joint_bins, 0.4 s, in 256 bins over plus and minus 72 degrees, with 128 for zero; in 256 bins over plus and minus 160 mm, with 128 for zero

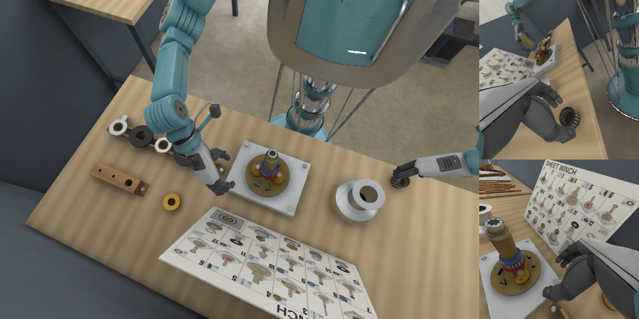R joints 37 30 -35 83 66 -72 7, 479 -147 123, -37 32 -87, 86 47 -20, 55, tips 15 12 125, 22 82 126, 5 82 126. L joints 18 81 -63 111 102 -23 -62, 278 323 53, 0 0 -100, -43 90 0, 56, tips 15 -11 124, 22 -82 126, 4 -83 125. Torso joints 438. Base. Camera 643 -20 725, -32 -17 -93, -39 92 -4

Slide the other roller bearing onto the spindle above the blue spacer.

128 128 128 128 128 128 128 147 128 128 128 128 128 128 128 128 128 128 122 127 123 124 128 129 150 128 128 128 128 128 128 128 128 128 128 128 128 128
